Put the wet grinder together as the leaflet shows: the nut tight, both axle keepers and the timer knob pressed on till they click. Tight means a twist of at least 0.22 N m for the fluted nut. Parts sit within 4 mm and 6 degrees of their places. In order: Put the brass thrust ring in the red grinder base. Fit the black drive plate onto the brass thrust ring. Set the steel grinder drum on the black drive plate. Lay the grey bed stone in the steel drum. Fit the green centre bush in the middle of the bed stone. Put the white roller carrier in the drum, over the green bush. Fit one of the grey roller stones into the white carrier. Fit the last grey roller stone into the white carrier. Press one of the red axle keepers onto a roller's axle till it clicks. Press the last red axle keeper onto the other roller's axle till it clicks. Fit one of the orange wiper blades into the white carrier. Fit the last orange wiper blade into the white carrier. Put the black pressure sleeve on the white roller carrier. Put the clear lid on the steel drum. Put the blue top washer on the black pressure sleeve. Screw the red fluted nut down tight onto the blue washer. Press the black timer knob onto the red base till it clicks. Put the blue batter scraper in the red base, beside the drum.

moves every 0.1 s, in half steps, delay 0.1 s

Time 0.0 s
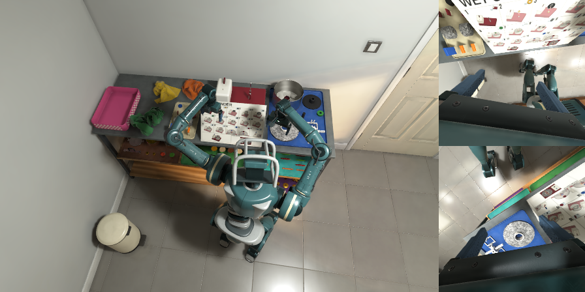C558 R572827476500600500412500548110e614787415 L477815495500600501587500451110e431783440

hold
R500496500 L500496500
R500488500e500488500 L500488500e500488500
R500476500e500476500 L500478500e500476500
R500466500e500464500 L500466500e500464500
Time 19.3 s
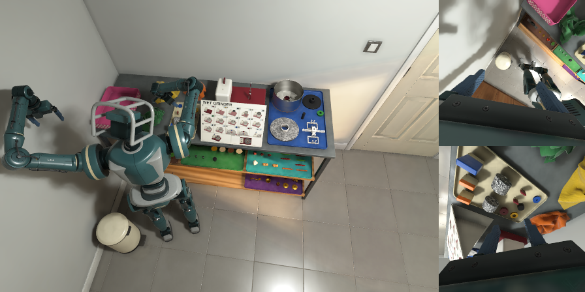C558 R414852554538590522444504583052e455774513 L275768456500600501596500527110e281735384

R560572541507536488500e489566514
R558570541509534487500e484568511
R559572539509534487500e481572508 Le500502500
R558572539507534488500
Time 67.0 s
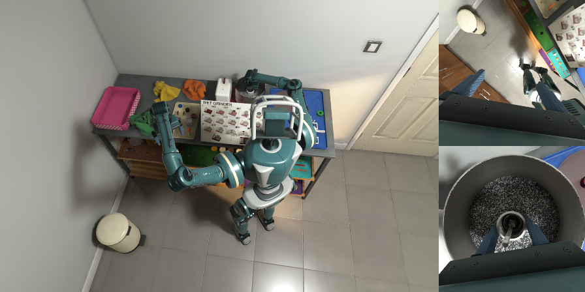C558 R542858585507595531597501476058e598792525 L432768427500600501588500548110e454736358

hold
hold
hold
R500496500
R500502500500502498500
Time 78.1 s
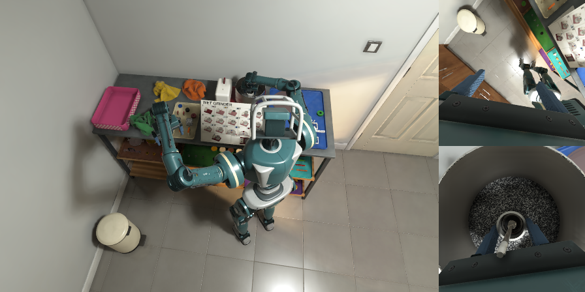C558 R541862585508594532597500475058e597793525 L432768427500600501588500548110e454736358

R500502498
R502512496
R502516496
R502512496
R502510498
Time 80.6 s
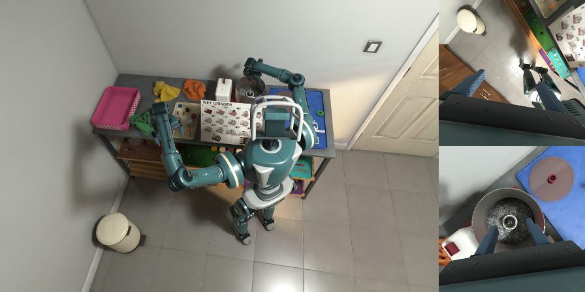C558 R550830582520594528581501441060e601779524 L432768426500600501588500548110e454736358

R609518477500534498500
R607532478500530498500e581504487
R609540477500530498500
R607540478500528500500
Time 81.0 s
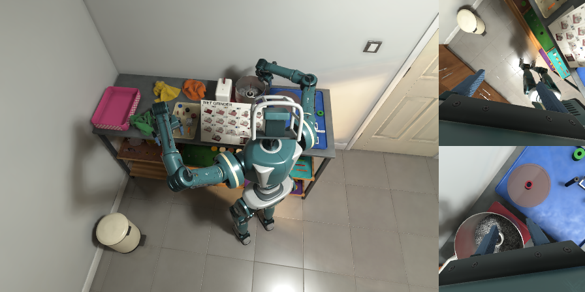C558 R573836578526594523565501424060e619780521 L432768427500600501588500548110e454735358

R607540478500528500500
R605538478500528498500
R605542476500528498500
R603544476498528498500
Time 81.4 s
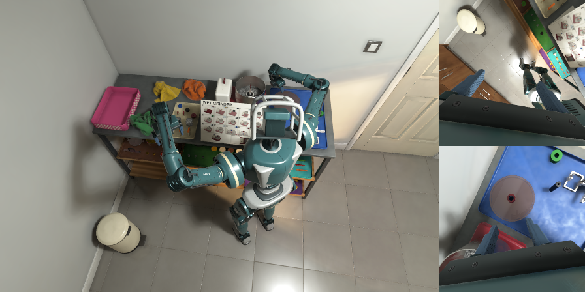C558 R595844573531593518548501412060e635784515 L432768427500600501588500548110e454736358

R605546478500530498500
R603548478500530500500
R599550478500528500500
R599554478500528498500
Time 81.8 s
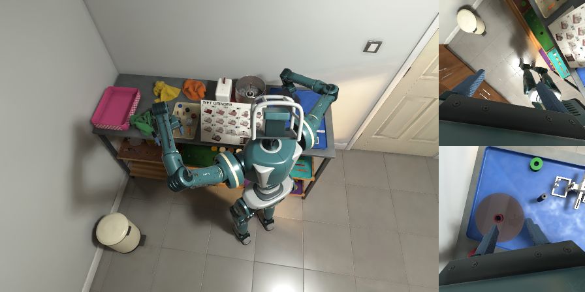C558 R614853569534593512531501405060e644788509 L432768427500600501588500548110e454736358

R599556478500528498500
R597556476500528498500
R597554478500528500500
R597556478500530500500
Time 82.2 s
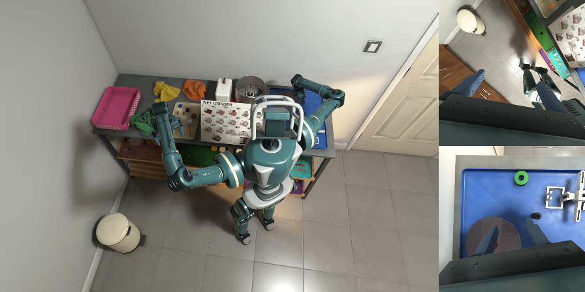C558 R636866564536593503509500400060e653792501 L432768426500600501588500548110e454736358

R597556478500530498500
R595556478500528498500
R597556478502528498500
R593554480502526500500
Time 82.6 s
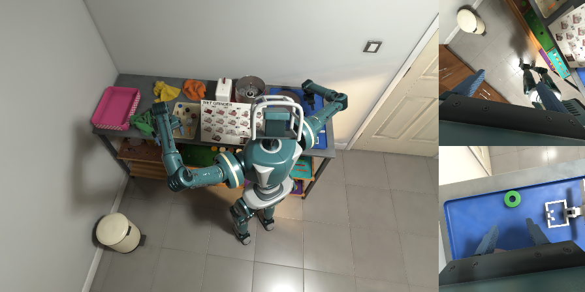C558 R654876560537593496490500400060e656794498 L432768427500600501588500548110e454736358

R575544483500522500500
R555532489500516500500
R530516494
hold
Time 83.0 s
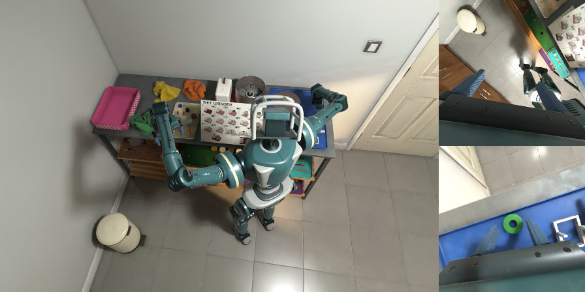C558 R669885557536593491476500403060e656796497 L432768427500600501588500548110e454736358

R500500500500500498500
hold
hold
hold
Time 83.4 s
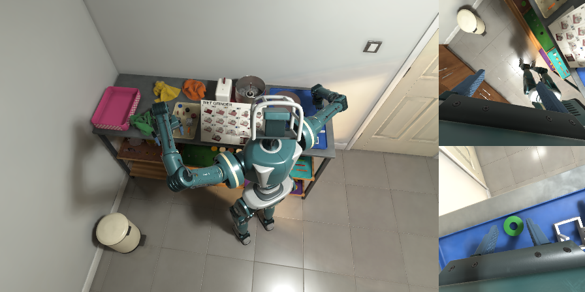C558 R669885557537592491476500403060e656796498 L432768426500600501588500548110e454736358

hold
R498500500
R498502500
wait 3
R500510500500502502500
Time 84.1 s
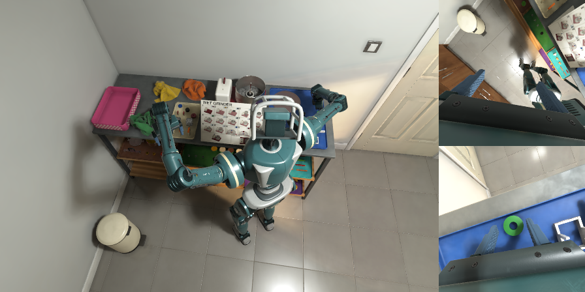C558 R669886557537593491476500403060e656796498 L432768427500600501588500548110e454735358

R500522498
R502528498e489502513
R502524498
R500514500
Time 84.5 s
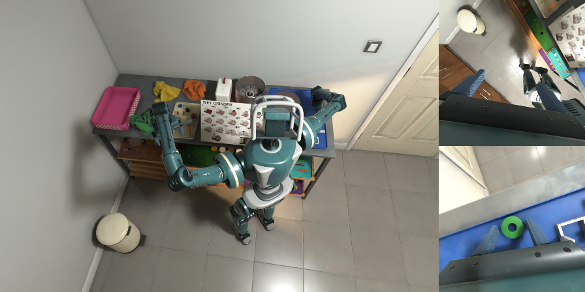C558 R669890557536593491475500403060e654797500 L432768427500600501588500548110e454736358

hold
hold
R500500502500500500460
R500500502500500500460
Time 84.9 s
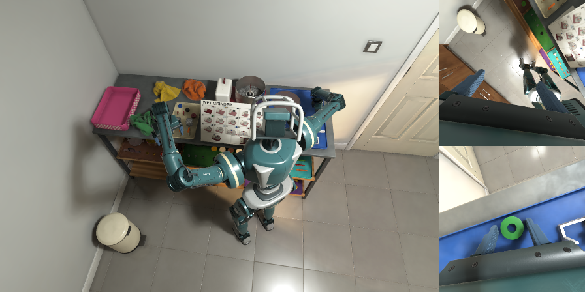C558 R669891556536593491475500403059e654797500 L432768426500600501588500548110e454736358

R500500500500500500460
R500500500500500500460
R500500500500500500490
R500500500500500500490
R498500500500500500490
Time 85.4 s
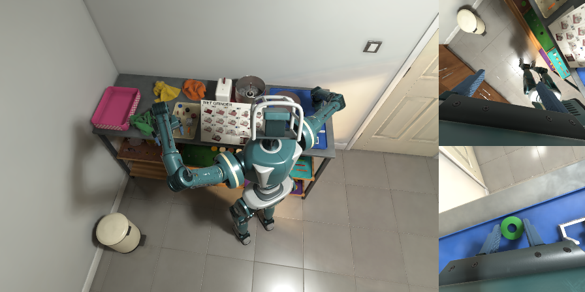C558 R669891556536593491475500403047e654797500 L432768426500600501588500548110e454736358

hold
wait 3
R496478500500498500500
R488454503500494500500
R465440510500482500500
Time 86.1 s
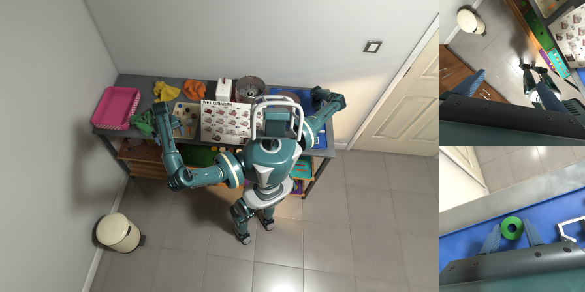C558 R668888557536593491476500403047e654797500 L432768427500600501588500548110e454736358

R437438516500470500500
R419436521500462500500
R415434521500460500500
R415432521498460500500
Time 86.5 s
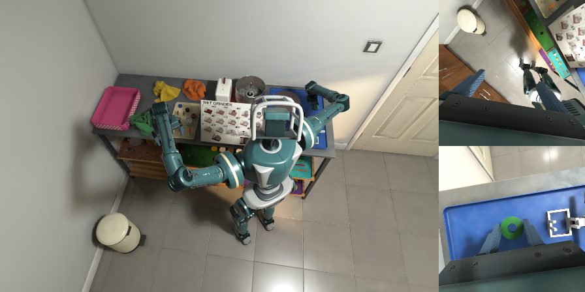C558 R655875560537593500498501400047e658793496 L432768427500600501588500548110e454736358

R415432523498460500500
R413432523500460500500
R413434523500460500500
R413432521500460500500
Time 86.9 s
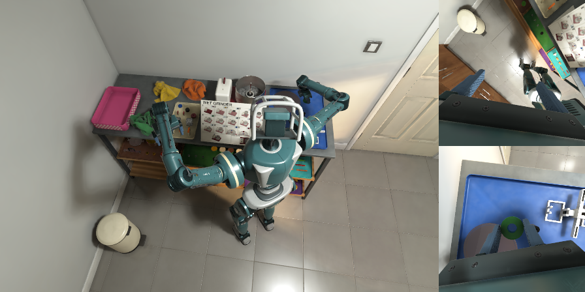C558 R637860564536593511526501404047e657791497 L432768427500600501588500548110e454736358

R413432523500460500500
R413436523500460500500
R409438523498460502500e468476530
R407444522498460500500
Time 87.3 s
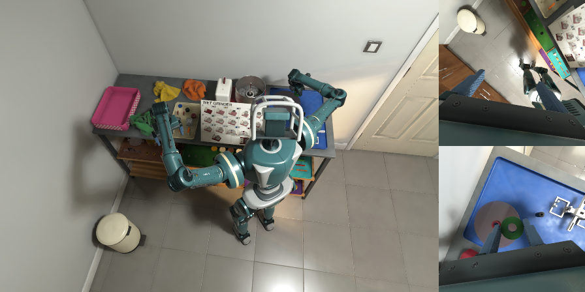C558 R617845570531593521556500417047e651788503 L432768427500600501588500548110e454736358

R405450524500460500500
R401460524500460500500
R397464524500460502500
R395474524500460502500
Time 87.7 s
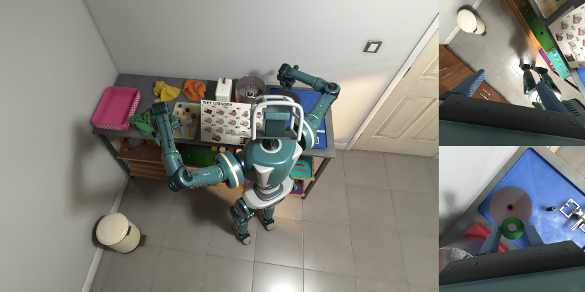C558 R599837574525593528575500434047e644784509 L432768427500600501588500548110e454735358

R395480524502460500500
R391486525502460500500e434484534
R389486525500460500500e432484530
R387486525500460502500e428488528
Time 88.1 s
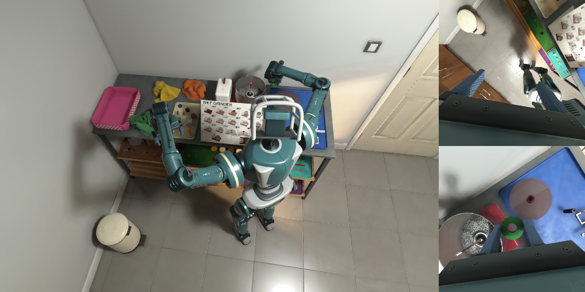C558 R574832580515593535592500461047e628781518 L432768427500600501588500548110e454735358

R387488525500460502500e425492525
R389488525502460500500
R393486522502460500500
R411488519502468500500
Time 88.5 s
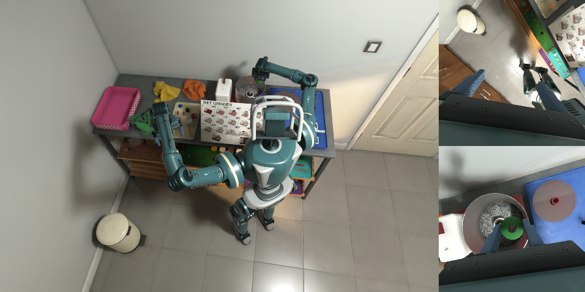C558 R554830584506593537599500486047e615779522 L432768427500600501588500548110e454736358

R435492514500476502500
R466496508500486502500
R488498503
hold
